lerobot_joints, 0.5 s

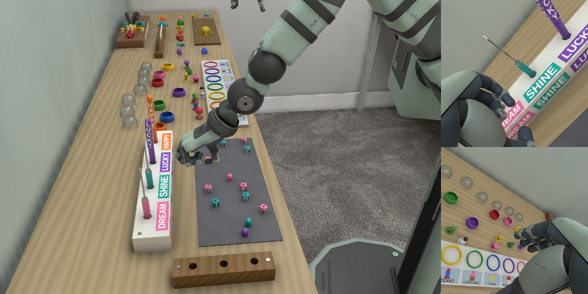R joints 156 30 36 97 58 -17 -18, 546 -266 330, 0 0 -100, 97 -26 0, 81, tips 13 -10 103, 18 89 104, 3 90 105, -11 90 102. L joints 138 4 -14 107 -6 6 7, 560 300 120, 2 -6 -100, -96 -26 0, 18, tips 14 -18 91, 14 -60 92, 5 -37 62, -8 -33 55. Torso joints 701. Base. Camera 361 940 600, 19 -82 -54, -98 -22 -1
{"right_j1.pos": 156.2, "right_j2.pos": 29.5, "right_j3.pos": 35.8, "right_j4.pos": 96.9, "right_j5.pos": 57.8, "right_j6.pos": -17.1, "right_j7.pos": -18.1, "right_grip.pos": 100, "right_thumb_x.pos": 12.5, "right_thumb_y.pos": -10.3, "right_thumb_z.pos": 103.3, "right_index_x.pos": 17.8, "right_index_y.pos": 89.0, "right_index_z.pos": 104.3, "right_middle_x.pos": 3.3, "right_middle_y.pos": 89.6, "right_middle_z.pos": 105.3, "right_ring_x.pos": -10.6, "right_ring_y.pos": 89.9, "right_ring_z.pos": 102.2, "left_j1.pos": 138.3, "left_j2.pos": 4.3, "left_j3.pos": -13.6, "left_j4.pos": 107.0, "left_j5.pos": -6.3, "left_j6.pos": 6.4, "left_j7.pos": 7.1, "left_grip.pos": 22, "left_thumb_x.pos": 13.6, "left_thumb_y.pos": -18.1, "left_thumb_z.pos": 90.6, "left_index_x.pos": 13.8, "left_index_y.pos": -60.4, "left_index_z.pos": 91.6, "left_middle_x.pos": 4.7, "left_middle_y.pos": -36.7, "left_middle_z.pos": 62.3, "left_ring_x.pos": -8.1, "left_ring_y.pos": -33.5, "left_ring_z.pos": 55.1, "t1.pos": 700.9, "forward.pos": 0.0, "left.pos": 0.0, "turn_left.pos": 0.0}

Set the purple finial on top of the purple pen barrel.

{"right_j1.pos": 156.2, "right_j2.pos": 29.5, "right_j3.pos": 35.8, "right_j4.pos": 96.9, "right_j5.pos": 57.8, "right_j6.pos": -17.1, "right_j7.pos": -18.1, "right_grip.pos": 100, "right_thumb_x.pos": 12.5, "right_thumb_y.pos": -10.3, "right_thumb_z.pos": 103.3, "right_index_x.pos": 17.8, "right_index_y.pos": 89.0, "right_index_z.pos": 104.3, "right_middle_x.pos": 3.3, "right_middle_y.pos": 89.6, "right_middle_z.pos": 105.3, "right_ring_x.pos": -10.6, "right_ring_y.pos": 89.9, "right_ring_z.pos": 102.2, "left_j1.pos": 134.2, "left_j2.pos": 15.5, "left_j3.pos": -23.5, "left_j4.pos": 119.1, "left_j5.pos": -17.6, "left_j6.pos": 21.9, "left_j7.pos": -15.9, "left_grip.pos": 22, "left_thumb_x.pos": 13.9, "left_thumb_y.pos": -17.7, "left_thumb_z.pos": 90.1, "left_index_x.pos": 13.8, "left_index_y.pos": -57.5, "left_index_z.pos": 91.0, "left_middle_x.pos": 5.7, "left_middle_y.pos": -36.7, "left_middle_z.pos": 62.3, "left_ring_x.pos": -8.1, "left_ring_y.pos": -33.5, "left_ring_z.pos": 55.2, "t1.pos": 700.9, "forward.pos": 0.1, "left.pos": 0.0, "turn_left.pos": 0.0}
